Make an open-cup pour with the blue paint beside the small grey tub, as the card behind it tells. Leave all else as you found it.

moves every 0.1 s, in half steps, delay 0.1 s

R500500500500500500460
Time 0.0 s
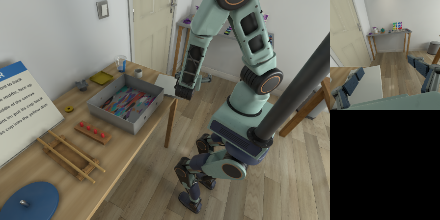C544 R553618443532529590594485471138e540511369

R484500493500500500460
R459500479500498500460
R432500465499496498460
R414500457497494500460
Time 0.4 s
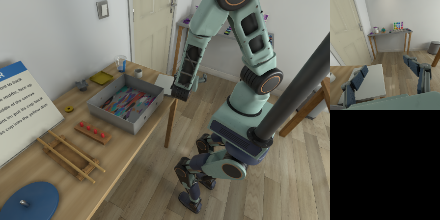C544 R547618440532529590595484472111e540511368

R408500449497494500460
R407500445497492500460
R406500440497490500460
R411502437497490500468
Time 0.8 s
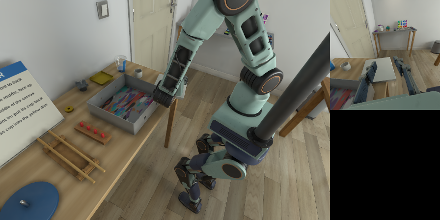C544 R524618427527531591596483478046e538514364

R412504432497488500500
R415504430496486501500
R420504426496486501500
R422506422494484499500
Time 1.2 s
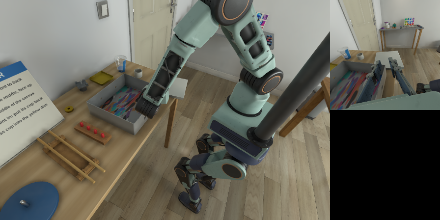C544 R508619413519534592597483486028e536517360

R423508421494484499500
R426508418493482501500
R431508414493480501500
R437508412492480499500
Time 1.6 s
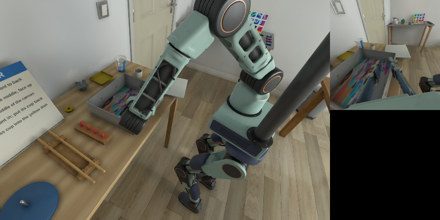C544 R490621393507539592598482500028e533523353

R440510409490478501500
R442512405490476501500
R448512403490474501500
R452512402489474499500
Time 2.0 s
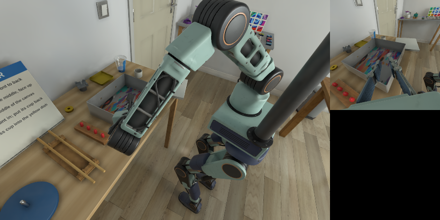C544 R478624373492546589597482518028e533528346

R457514395487472500500
R464516397487470500500
R468514393486468499500
R473514395484466500500
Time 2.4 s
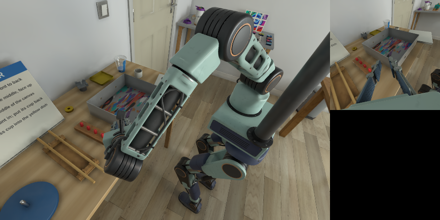C544 R470626353476553582591484537028e534530342

R478516393484466500500
R484516393484464500500
R492514397483464498500
R499512402483464498500
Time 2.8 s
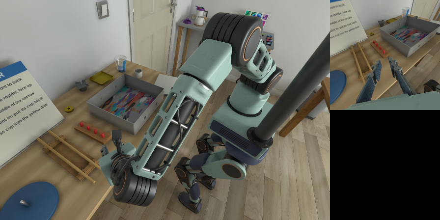C544 R466630327456563564577489563028e538530336

R506512407483464498500
R511512410483464498500
R516520422484468500500
R513536440487476500500
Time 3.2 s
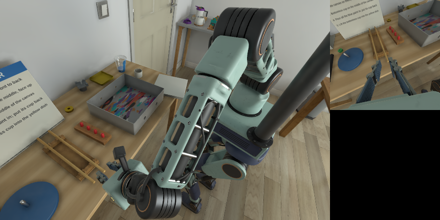C544 R468632309444569545560496580028e542527335

R507546465492486499500
R503550485
R500536497500498500500
hold
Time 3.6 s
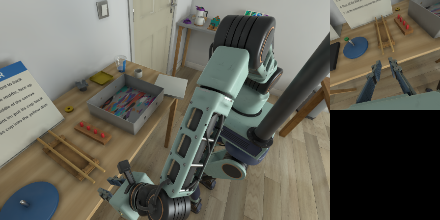C544 R469642303440571537553500585028e542529333

hold
hold
hold
hold
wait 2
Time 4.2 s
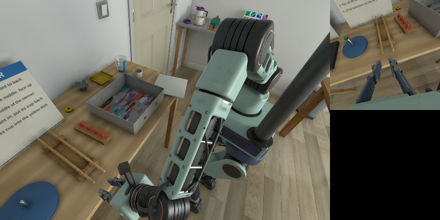C544 R469643303440571537553500585028e541531332

R481508511
R460518521
R445524528
R445524528
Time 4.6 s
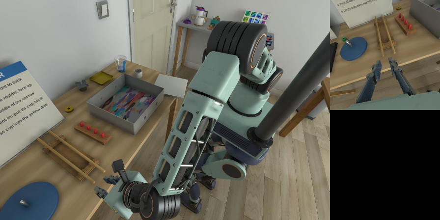C544 R463645306440571537553500585028e539532333

R452526527
R461526519
R470524514
R479520512
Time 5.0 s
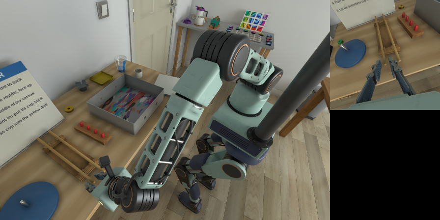C544 R454651311440571537553500585028e534538334

R490512506
hold
hold
hold
R500500500500500500472
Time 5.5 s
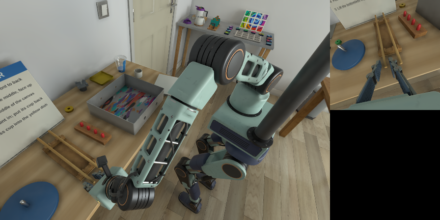C544 R452653312440571537553500585028e532540335

hold
hold
hold
hold
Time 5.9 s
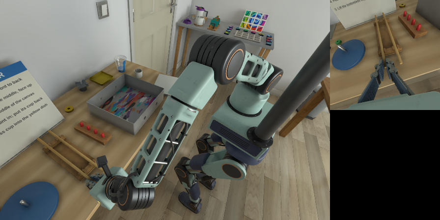C544 R452653312440571537553500585009e532540335

hold
hold
hold
R501480502
R501458502
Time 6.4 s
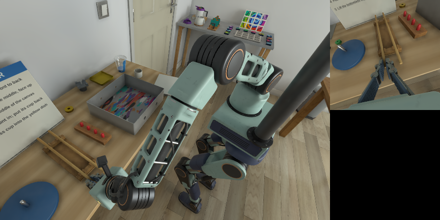C544 R452653312440571537553500585008e532540335

R500444500
R500446500
R500454500
R500466500
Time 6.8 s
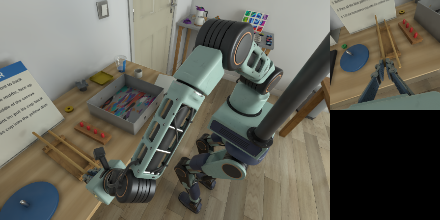C544 R452642312440571537552500585008e535533337

R500482500
hold
hold
hold
R500494500
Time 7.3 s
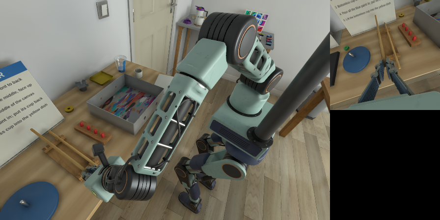C544 R452638312440571537553500585008e536531339

R500482500e502480499
R500466500e500464497
R499454498e500454500
R500452500e501454502
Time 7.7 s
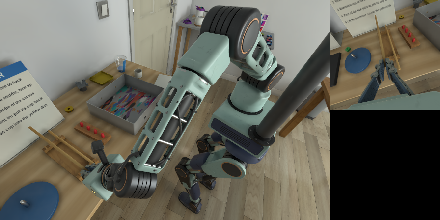C544 R452633312440571537553500585008e536524339

R500456500e501456502
R500468500e499464498
hold
hold
